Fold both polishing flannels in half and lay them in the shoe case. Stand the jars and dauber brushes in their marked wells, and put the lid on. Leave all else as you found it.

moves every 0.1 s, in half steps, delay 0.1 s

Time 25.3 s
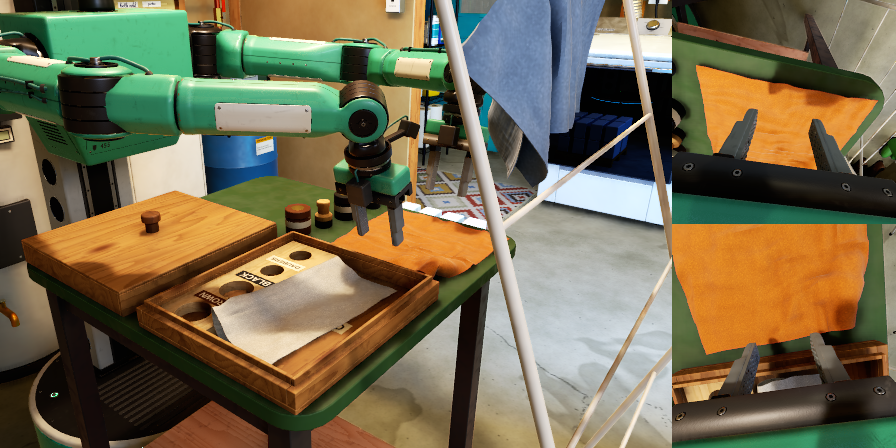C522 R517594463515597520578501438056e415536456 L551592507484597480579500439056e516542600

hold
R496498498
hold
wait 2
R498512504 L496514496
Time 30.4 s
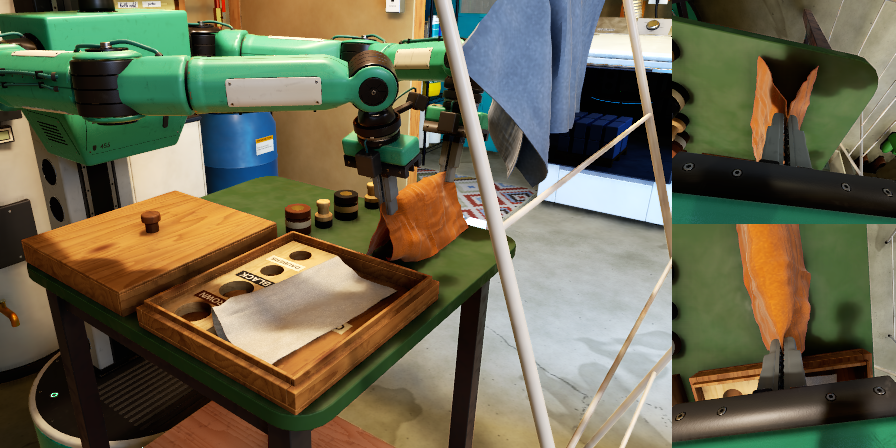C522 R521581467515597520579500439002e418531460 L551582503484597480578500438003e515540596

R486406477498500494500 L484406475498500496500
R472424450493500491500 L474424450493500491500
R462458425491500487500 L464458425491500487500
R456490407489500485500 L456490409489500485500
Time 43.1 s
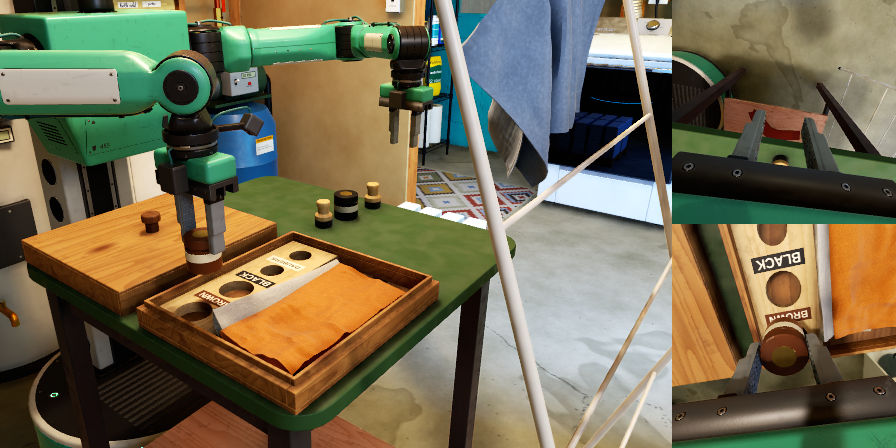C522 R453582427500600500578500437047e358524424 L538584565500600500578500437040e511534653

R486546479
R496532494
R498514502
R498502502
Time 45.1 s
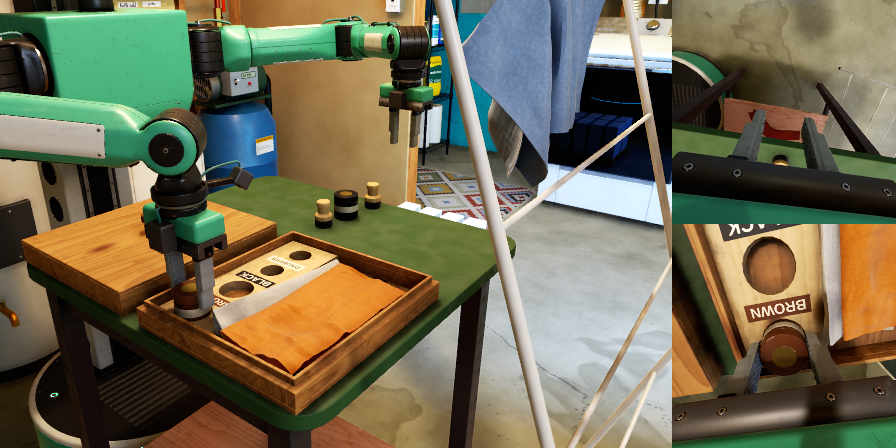C522 R450598422500600500578500437047e357531423 L538584565500600500578500437040e511533653

R498508502
R498512502
R498498500
hold
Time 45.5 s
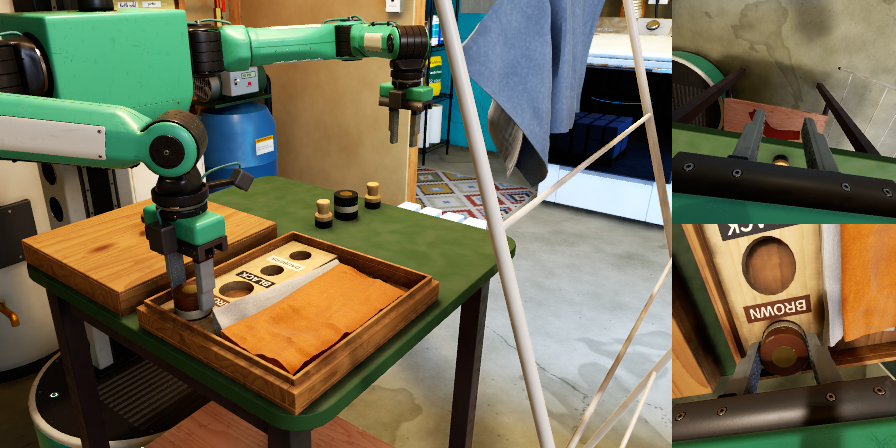C522 R450599422500600500578500437047e357531423 L538584565500600500578500437040e511533653

hold
hold
hold
hold
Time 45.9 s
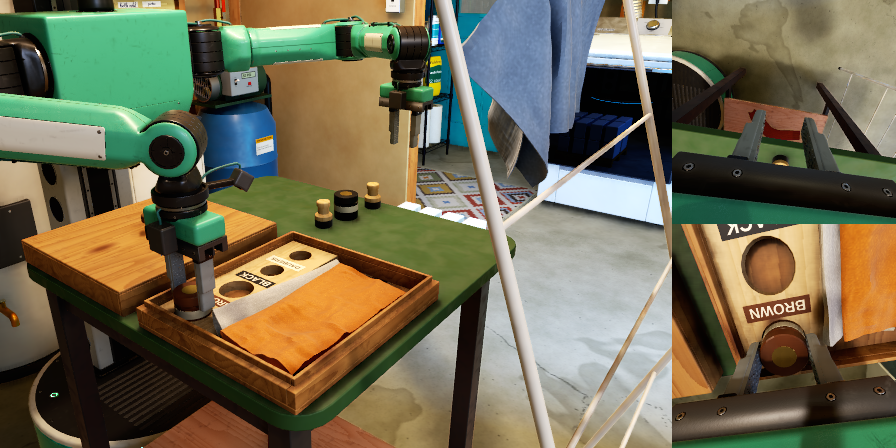C522 R450599422500600500578500437047e357531423 L538584565500600500578500437040e511533653

R498498502500500500511
R498494502
R498480502
R500464504500500500507
R510450521
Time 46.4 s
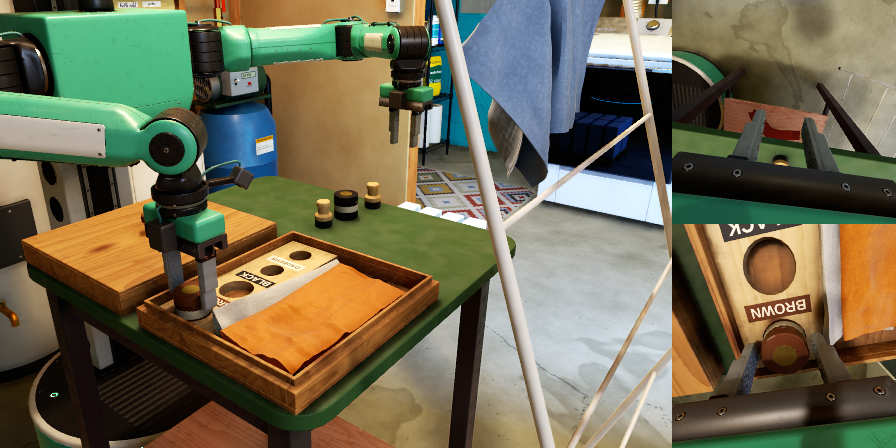C522 R450597422500600500578500437058e357531423 L538584565500600500578500437040e511533653

R520446544
R534466569
R543488587
R548500594
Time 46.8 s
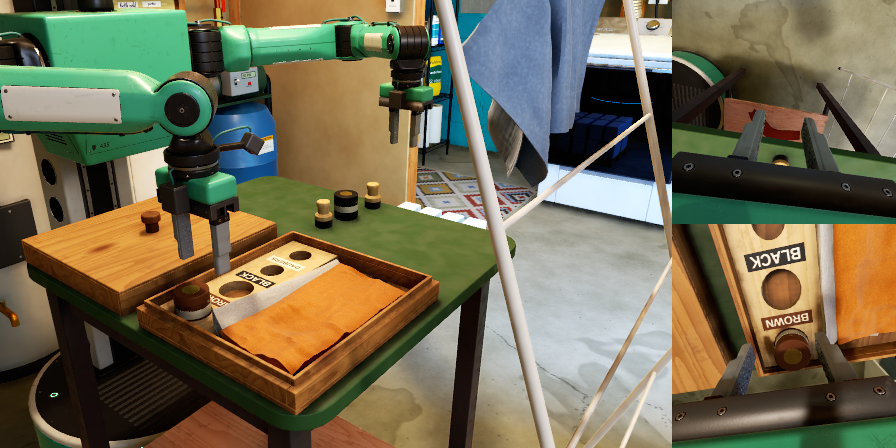C522 R455588431500600500578500437065e361527424 L538584565500600500578500437040e511533653

R548500592e568494522
R548500594e570494526
R548500594e567494528
R546502594e569498532
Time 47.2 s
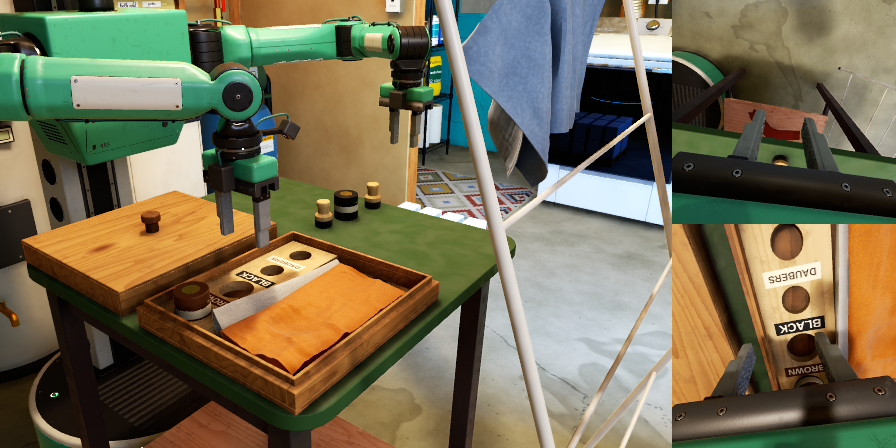C522 R466588451499600500578500437065e375525428 L538584565500600500578500437040e511533653

R548500592e571502536
R548500592
R548500592500500498500
R546502592
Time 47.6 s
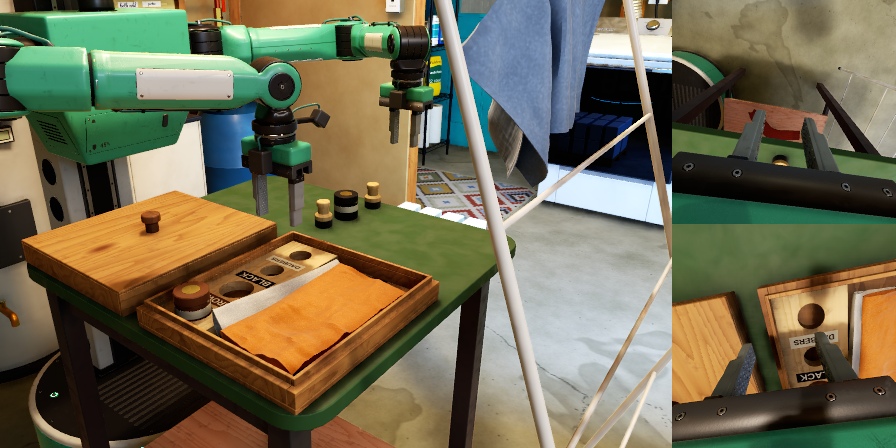C522 R477588472499600500578501437065e391525436 L538584565500600500578500437040e511533653

R546500592
R546500592
R548500594
R548500592
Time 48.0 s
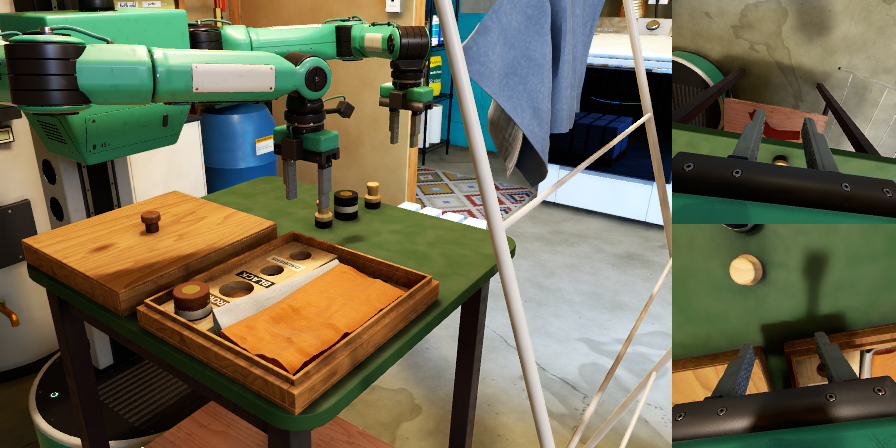C522 R489589495500600500578500437065e410526451 L538584565500600500578500437040e511533653

R546500590
R541500587
R537500577
R527498556
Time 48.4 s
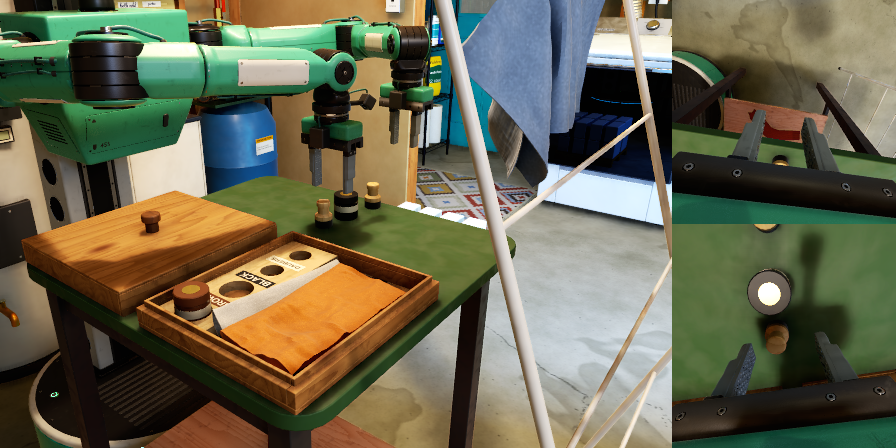C522 R500589515500600500578500437065e422527466 L538584565500600500578500437040e511533653

R517498535
R507498515
R498498504
R496498500
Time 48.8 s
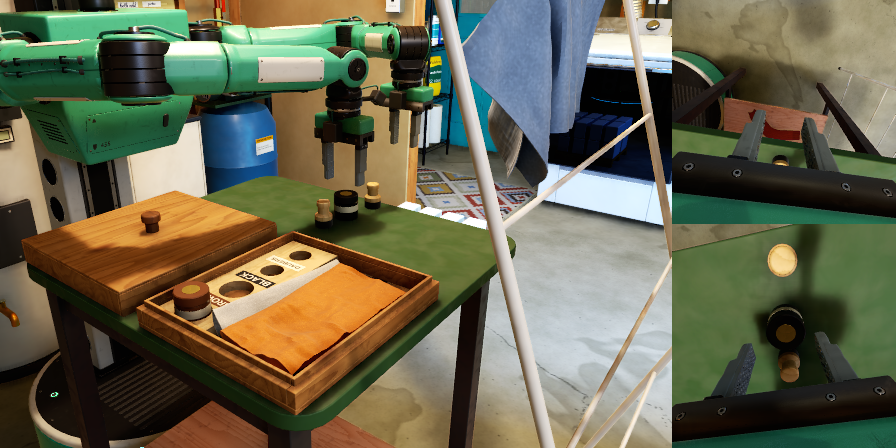C522 R503590521500600500578500437065e425527470 L538584565500600500578500437040e511533653

hold
R498500500
R498510500
R500522500
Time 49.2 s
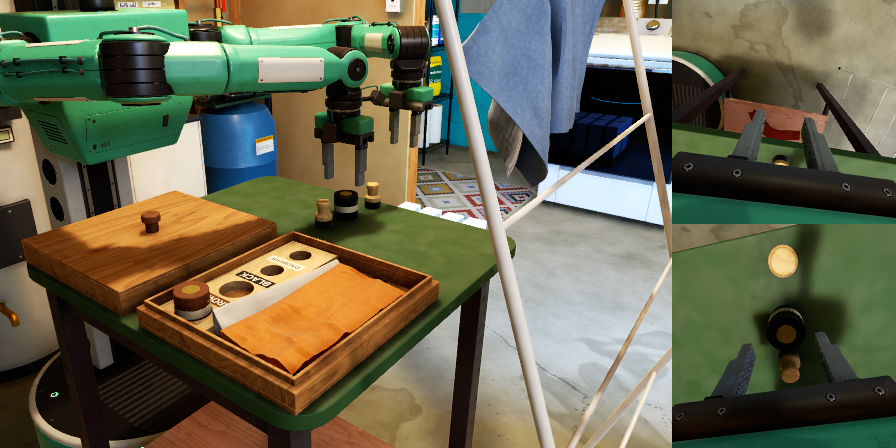C522 R503590521500600500578500437065e425527470 L538584565500600500578500437040e511533653

R500534500
R500542500
R500538500
R500524500500500500460
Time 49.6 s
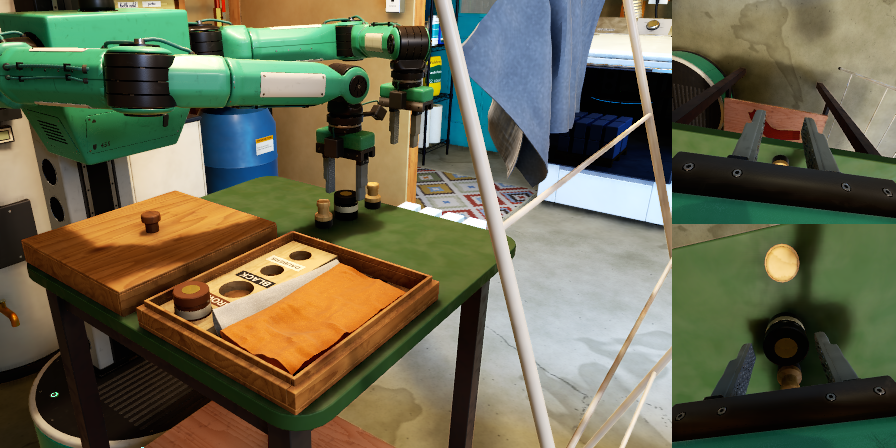C522 R504598522500600500578500437065e425531471 L538584565500600500578500437040e511533653

R498510500500500500460
R498500500500500500460
R496498500500500500490
R496498500500500500490
R496498500500500500490
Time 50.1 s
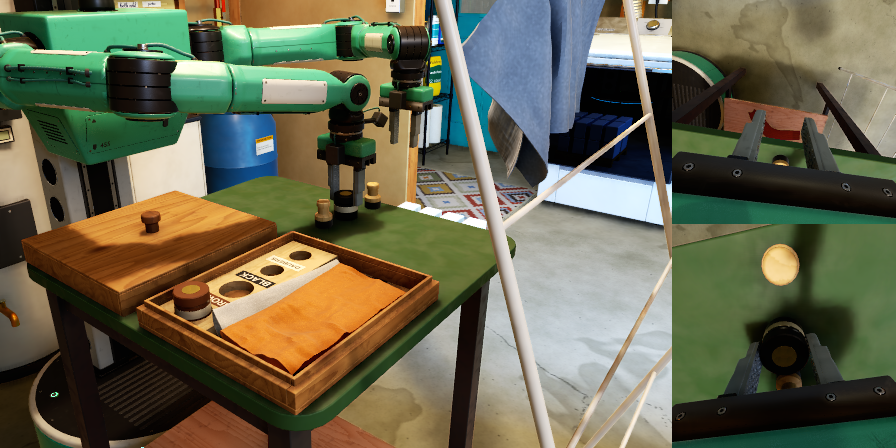C522 R504600522500600500578500437047e426533471 L538584565500600500578500437040e511533653

hold
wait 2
R498482498
R498462500 L496498498500500500503
R496436500 L487498487
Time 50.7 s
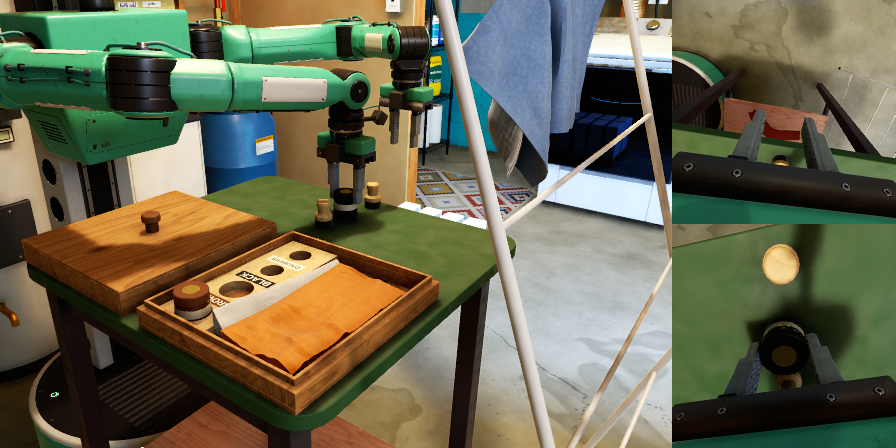C522 R504598522500600500578500437047e426533471 L538584565500600500578500437040e511533653

R494420495 L476498474
R481424467 L462500455
R467442439 L448504436
R459468417 L437506423
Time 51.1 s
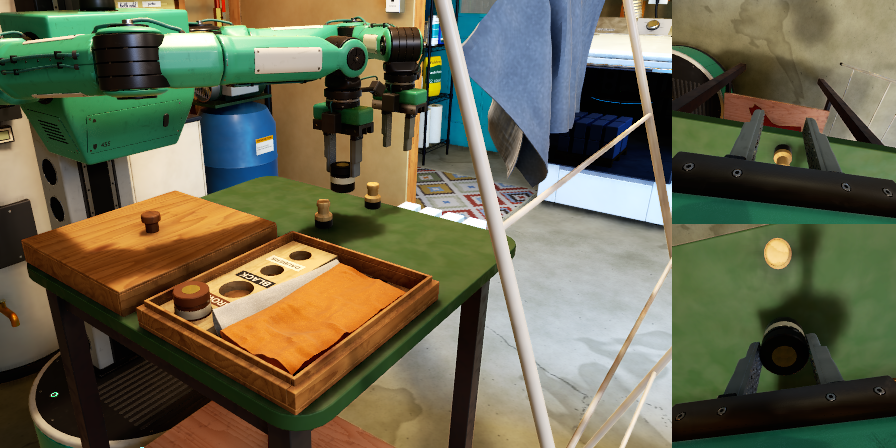C522 R502583517500600500578500437047e423525469 L532584557499600500578500437043e513533649

R454490408e448490434 L433504419e516498430
R452498408 L433504419500500498500e516498424
R450496408 L433504421e513502419
R450498408 L433506421e511504415
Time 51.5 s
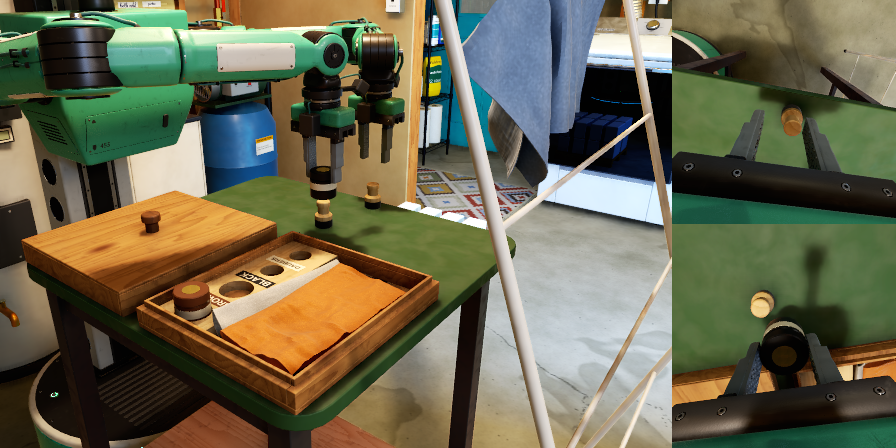C522 R491581495500600500578500437047e408521450 L516586538500600500578500437043e517533630

R452498408 L435506419e505500413
R452498408 L435506419
R452498406 L435504421
R452494406 L437500425
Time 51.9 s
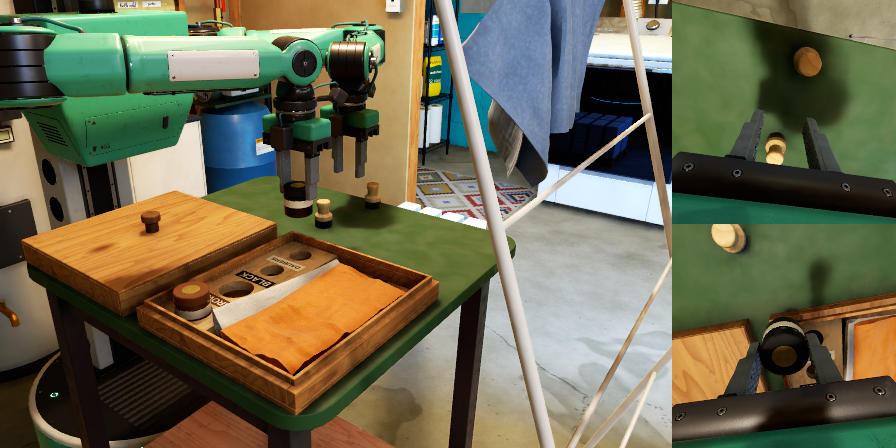C522 R482581477500600500578500437047e397522441 L504588522500600500578500437043e518534616

R450498406 L442504435
R452498408 L458502451
R452498408 L475500470
R452500410e442502473 L489500487
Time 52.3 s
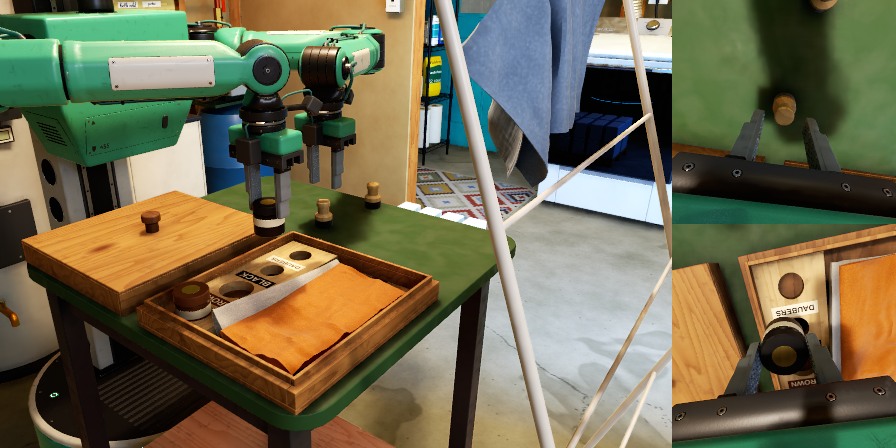C522 R472581456500600500578500437047e383523432 L493589509500600500578500437043e516535600

R455504414e450502478
R464524431
R476546454
R488546477498498500500
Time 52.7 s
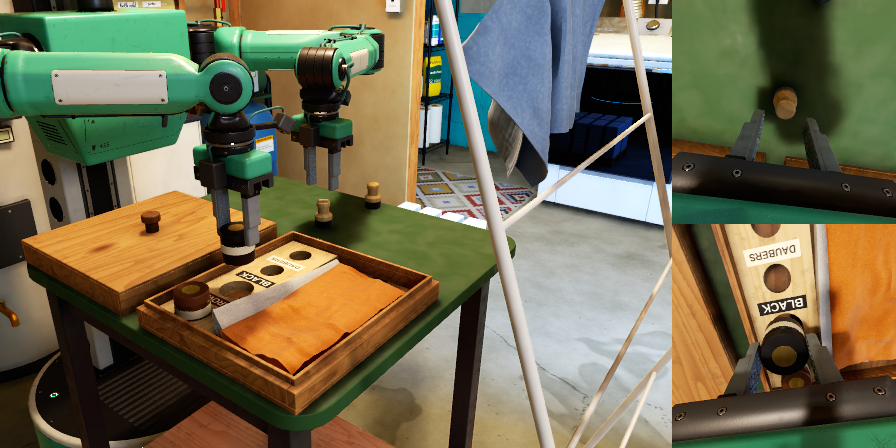C522 R463585439500600500578500437047e371525427 L492589508500600500578500437043e516534598

R496532494
R498514502
hold
hold
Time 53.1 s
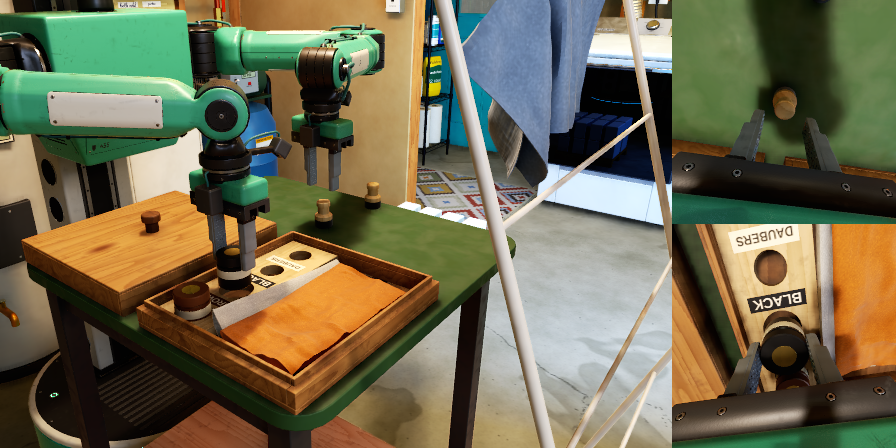C522 R462592436500600500578500438047e369528426 L493589508500600500578500437043e516535598

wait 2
R500496504
L500498504
R500496504
hold
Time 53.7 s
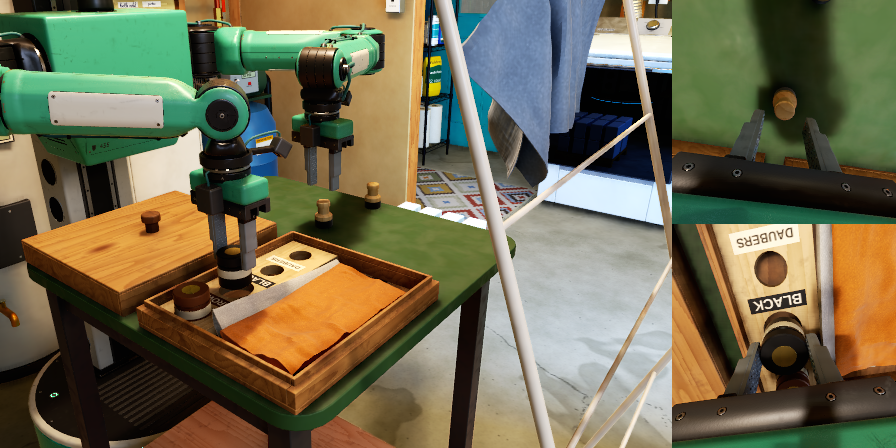C522 R463592437500600500578500438047e369528426 L493589509500600500578500437043e516535598

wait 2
R498500502
R496504502
R496508502
R498508502
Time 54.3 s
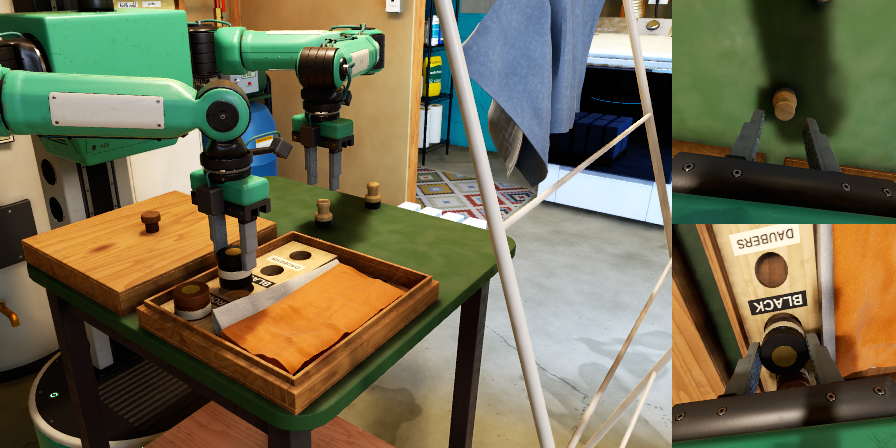C522 R463592437500600500578500438047e369529426 L493589509500600500578500437043e516535599

R498508502
R498506502
R498506502
R498508502
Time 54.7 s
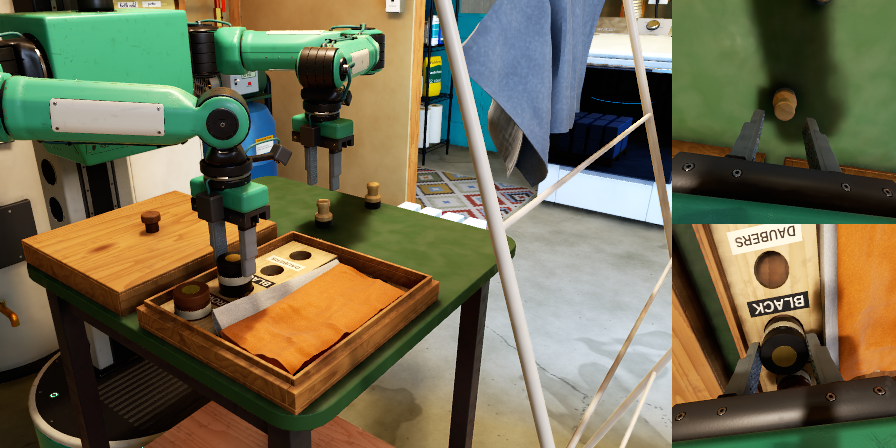C522 R462595437500600500578500438047e369530426 L493589509500600500578500437043e516535599

R498508502
R500508502
R500508502
R498508500
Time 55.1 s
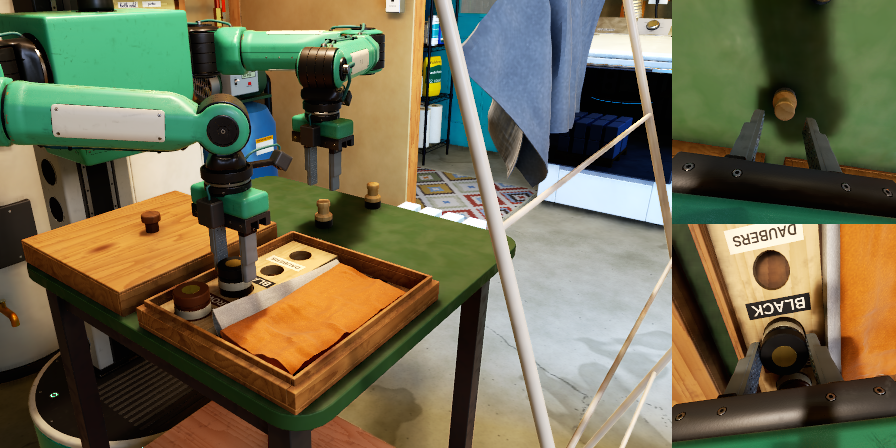C522 R463597437500600500578500438047e370531426 L493589509500600500578500437043e516535599

R498508500
R498508502
R498508502
R498498502
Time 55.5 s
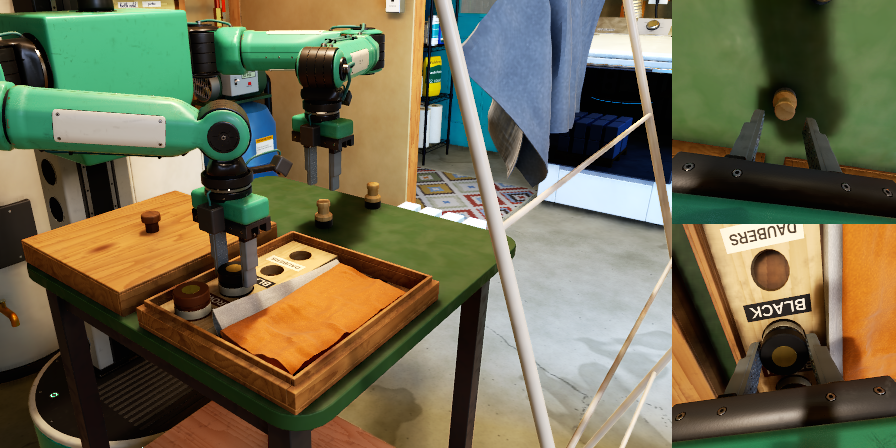C522 R462598437500600500578500438047e370532426 L493589509500600500578500437043e516534599

hold
hold
hold
hold
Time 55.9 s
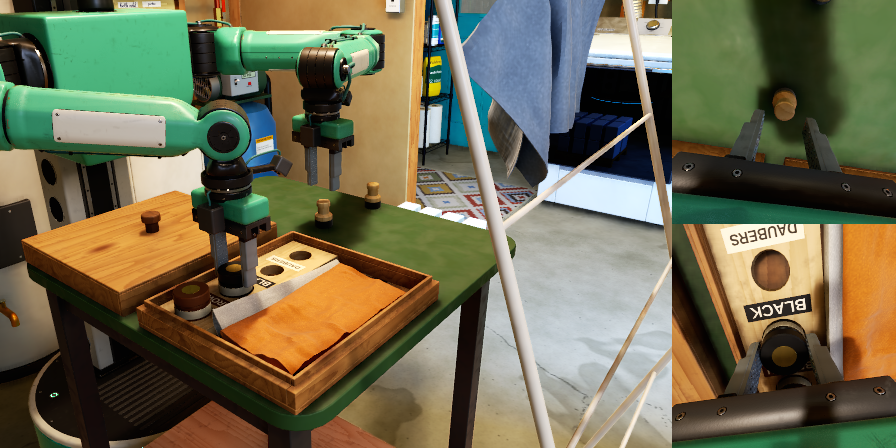C522 R462598437500600500578500438047e370532426 L493589509500600500578500437043e516535599

hold
R500498502500500500511 L498508502
L498522500
L500536500
L500542500
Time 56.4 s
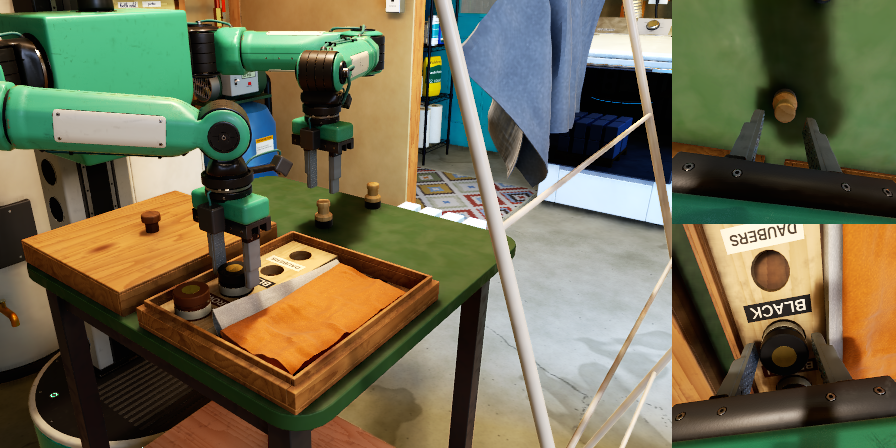C522 R463598437500600500578500438058e370532426 L493591509500600500578500437043e516536598

L498534500
L498524500500500500460
L498510502500500500460
L500500502500500500465
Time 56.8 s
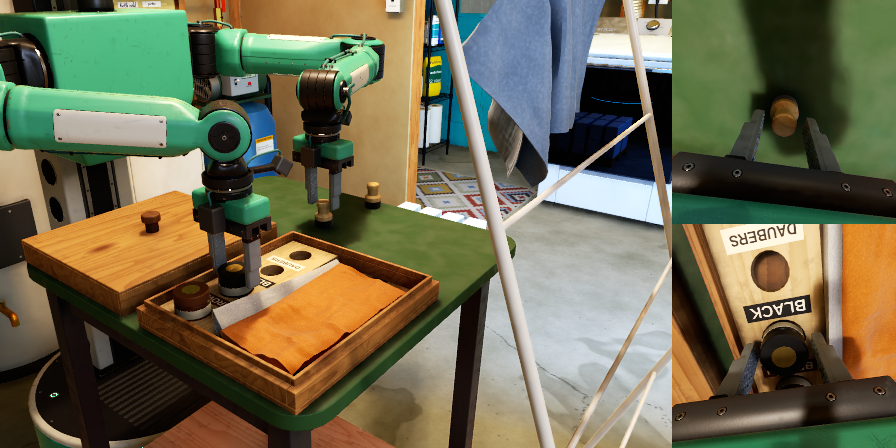C522 R463598437500600500578500438058e370532426 L493599508500600500578500437034e516540598

hold
hold
hold
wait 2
R498484502 L498498502
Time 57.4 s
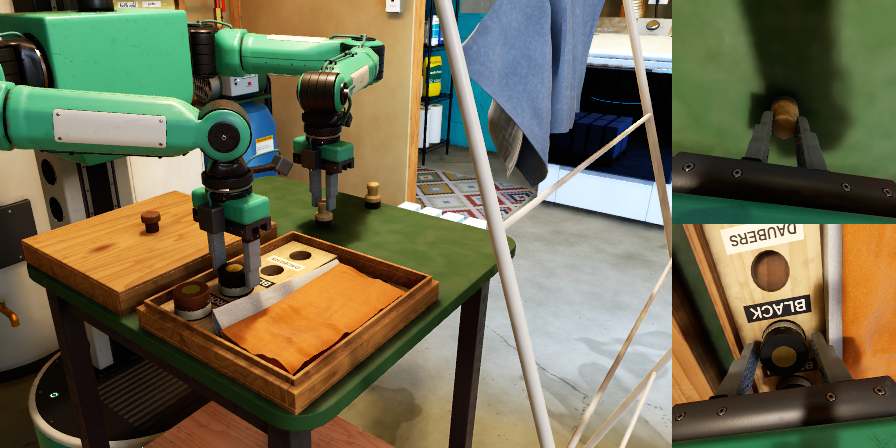C522 R463598437500600500578500438058e370532426 L493599508500600500578500437024e516540598

R494466504 L498496502
R483448515 L498482502
R468440531 L498464502
R450456550 L496438500
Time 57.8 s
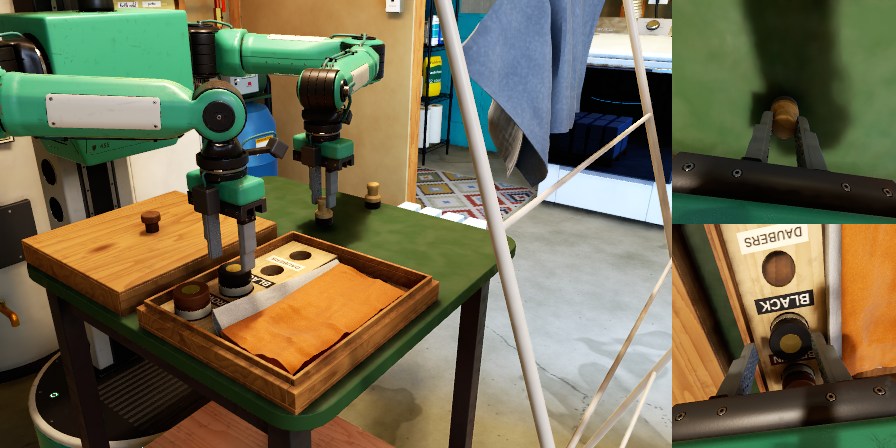C522 R460590439500600500578500438058e368529426 L493597508500600500578500437024e516540598

R435480566e482494496 L494420495e497458490
R428490572e455492490 L485426467
R426492574502500498494e457496492 L477446436
R426494574502502500500e461496493 L469472414
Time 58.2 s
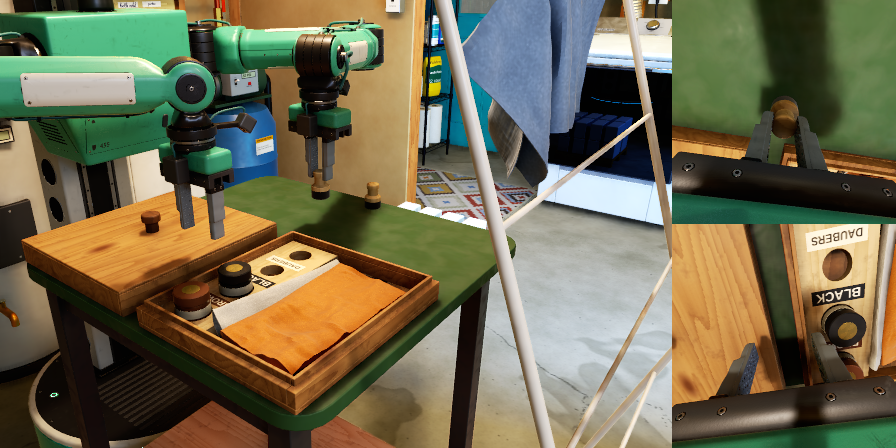C522 R446586453500600499578499438058e359526423 L491582503499600500578501437024e515532595

R428494574e467496495 L468490404
R430492576e474498496 L466498403
R430494576e478494498 L466498403498500498500
R434494572 L466498403
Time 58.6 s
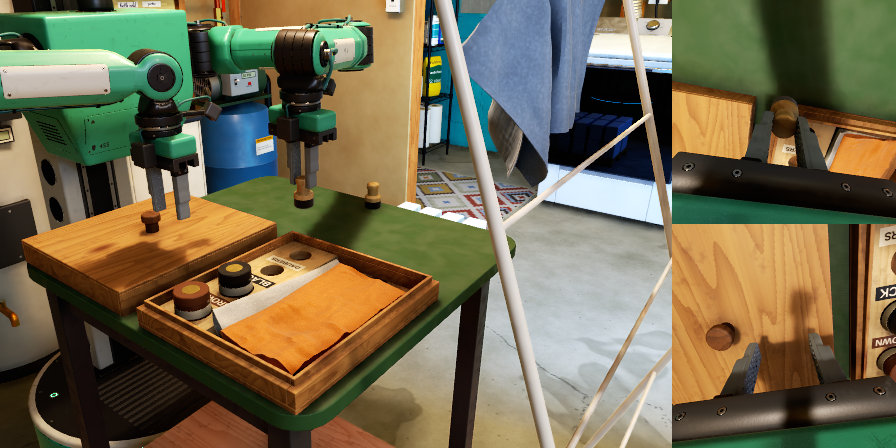C522 R431584469500600499578499437052e351525422 L484580482499600501578501437024e507529574

R439492563502500500500 L466500403
R456494548 L466502403
R472498530 L468506406
R487498517 L476526426
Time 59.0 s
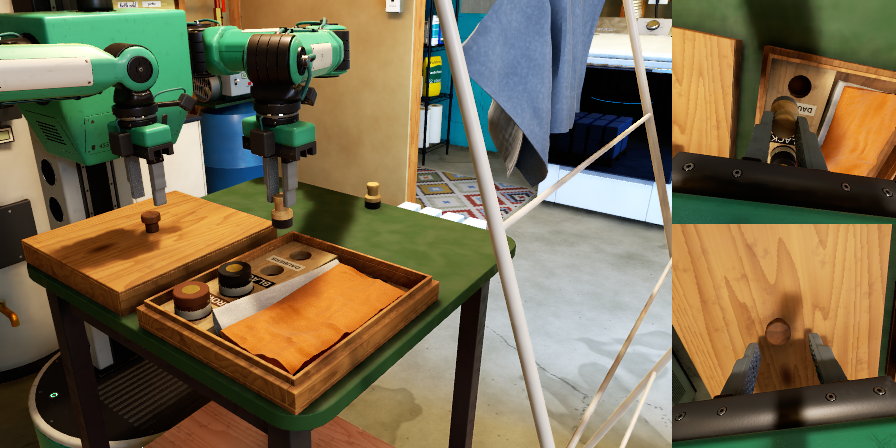C522 R419583480501600500578499437052e347523422 L476580460500600501578501437024e494530554

L484546451e454524456
L494548476e474522474
L499536494
L500518502
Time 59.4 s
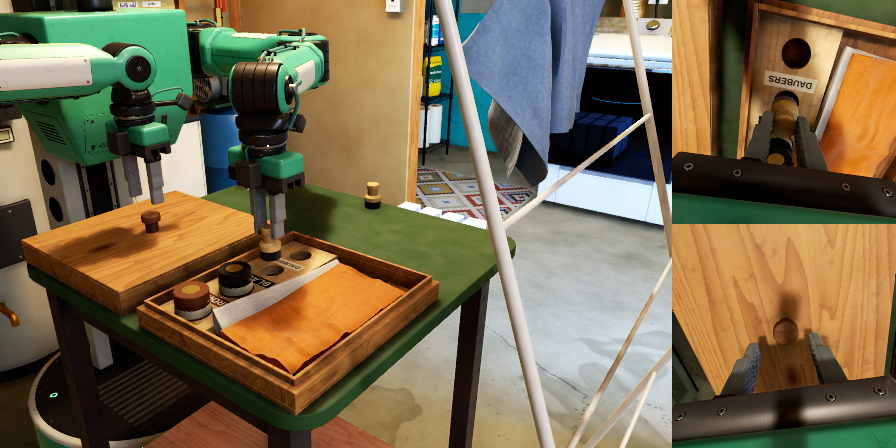C522 R418583482500600500578500437052e347523422 L473589450500600501578500437024e484533543

hold
hold
hold
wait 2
L501496506
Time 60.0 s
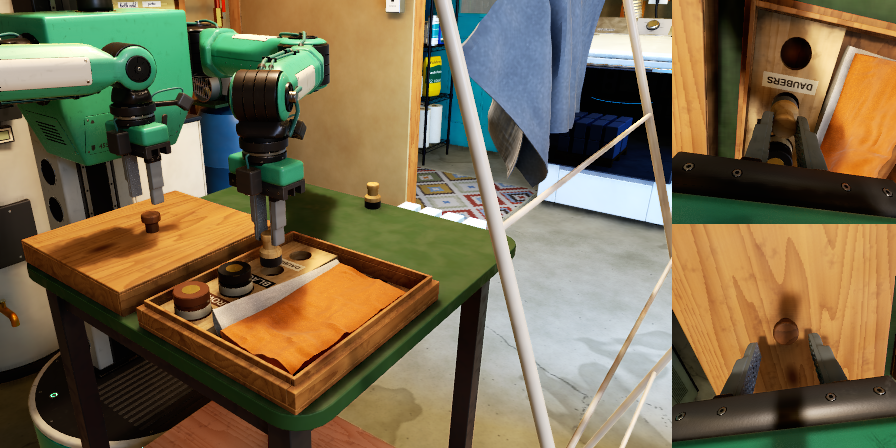C522 R418583481500600500578500437052e347523422 L473591450500600500578500437024e484535543

hold
hold
hold
L500500502
L500504500
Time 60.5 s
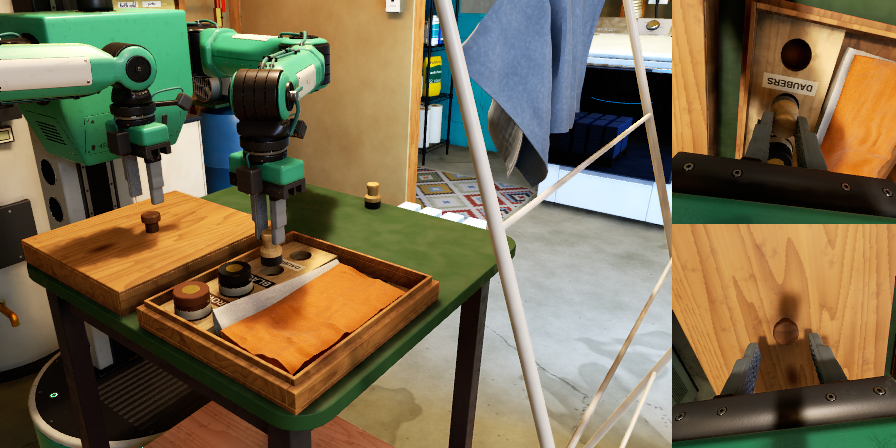C522 R418583482500600500578500437052e347523422 L473590451500600500578500437024e484534543

L498508498
L498508498
L500508500
L500508502
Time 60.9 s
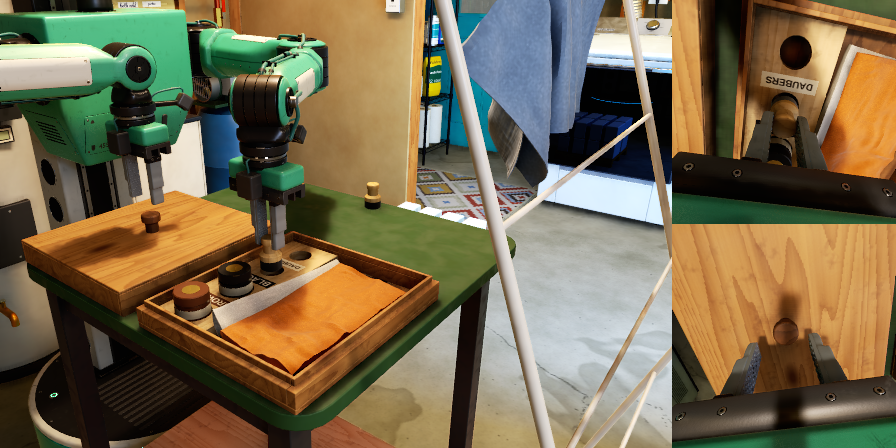C522 R418583481500600500578500437052e347523422 L473592450500600500578500437024e483536542

L500508504
L500508504
L500508502
L498508502
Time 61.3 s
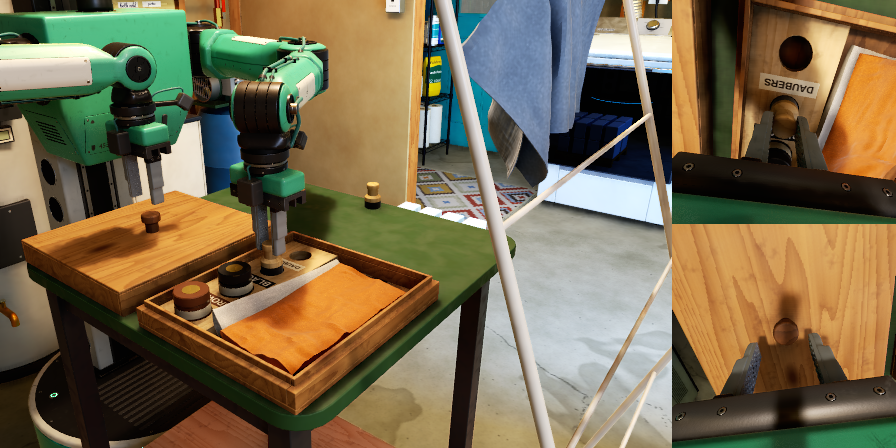C522 R418583482500600500578500437052e347523422 L473595450500600500578500437024e483537542

L498508502
L500508504
L500508504
L500508504
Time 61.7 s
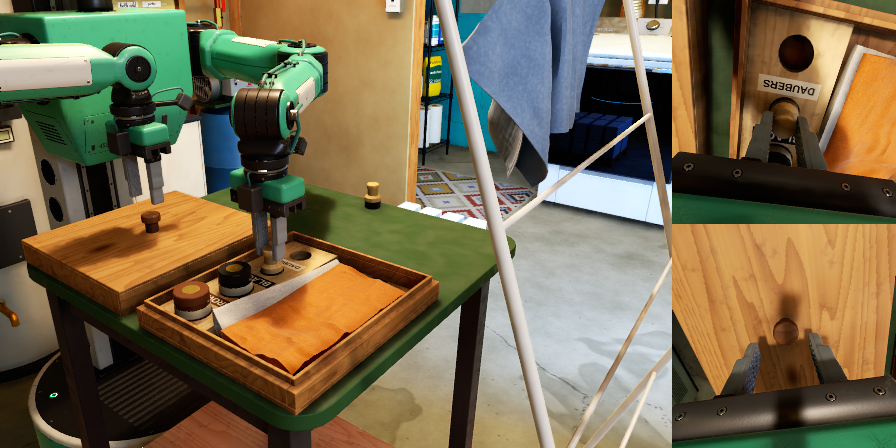C522 R418583482500600500578500437052e347523422 L473597450500600500578500437024e483538542

L498508502
L498512502
L498498502
hold
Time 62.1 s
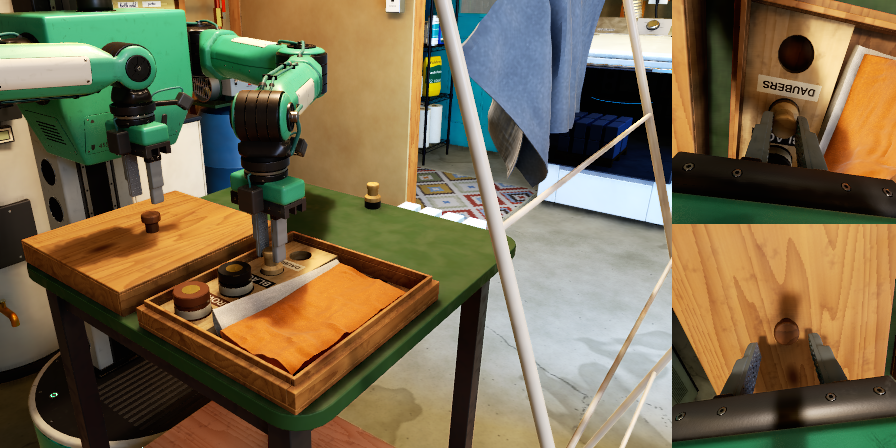C522 R418583482500600500578500437052e347523422 L473597450500600500578500437024e483539542

hold
hold
hold
L500498504
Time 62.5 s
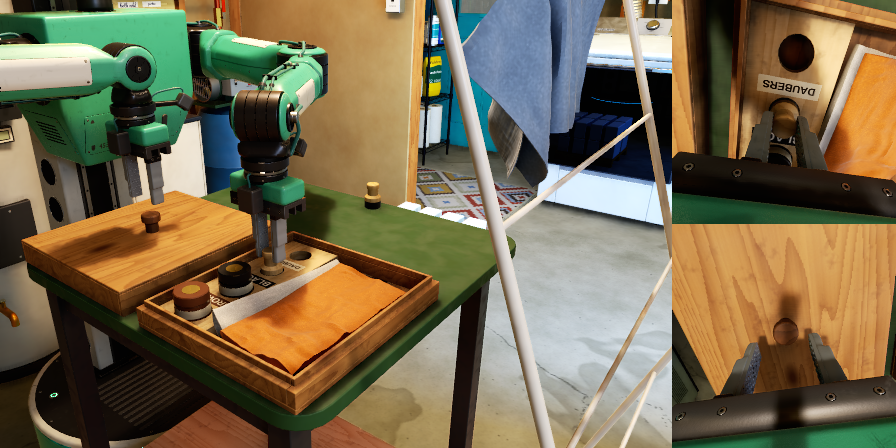C522 R418583482500600500578500437052e347523422 L473597450500600500578500437024e483539542

L500498504500500500511
L500496504
L498486504
L498470504
